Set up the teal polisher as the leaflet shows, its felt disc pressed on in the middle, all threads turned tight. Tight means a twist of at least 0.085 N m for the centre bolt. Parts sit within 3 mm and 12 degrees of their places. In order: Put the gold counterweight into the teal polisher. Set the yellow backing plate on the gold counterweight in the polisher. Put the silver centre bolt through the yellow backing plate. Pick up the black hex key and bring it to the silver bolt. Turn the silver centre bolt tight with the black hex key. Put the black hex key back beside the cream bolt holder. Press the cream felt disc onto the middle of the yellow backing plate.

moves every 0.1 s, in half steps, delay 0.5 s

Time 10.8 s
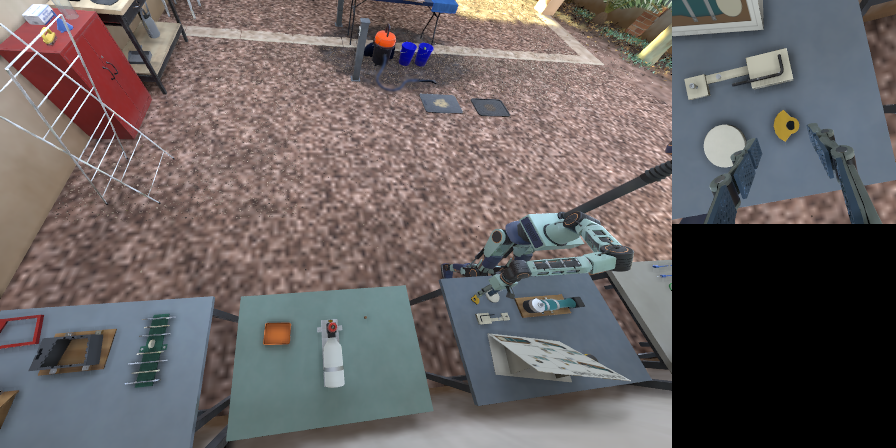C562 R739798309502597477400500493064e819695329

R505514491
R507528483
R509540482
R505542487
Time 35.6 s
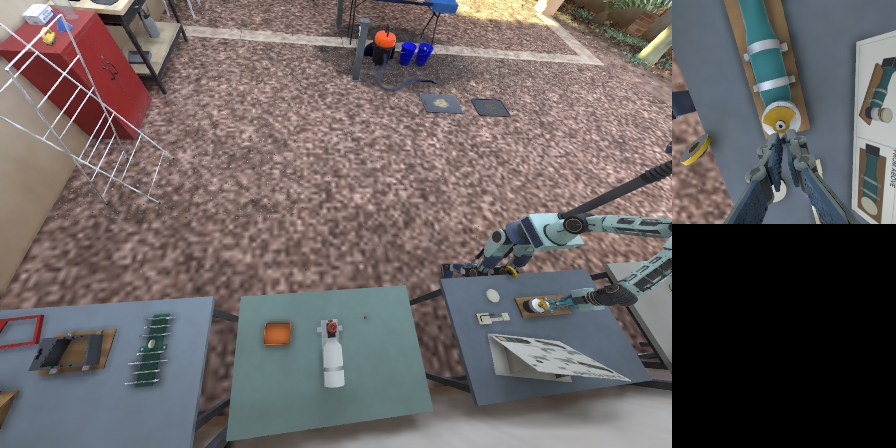C562 R818776293500600500510500401008e870660347

hold
hold
hold
hold
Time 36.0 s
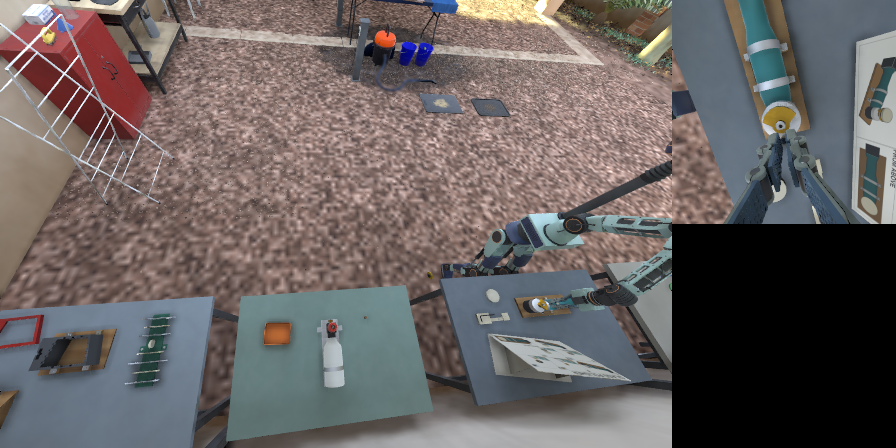C562 R818776293500600500510500401008e870660347

hold
hold
hold
hold
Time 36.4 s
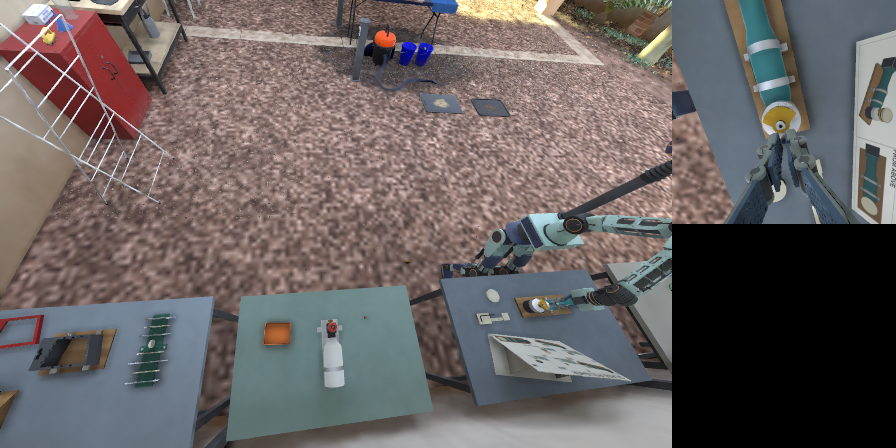C562 R818776293500600500510500401008e870660347

hold
hold
hold
hold
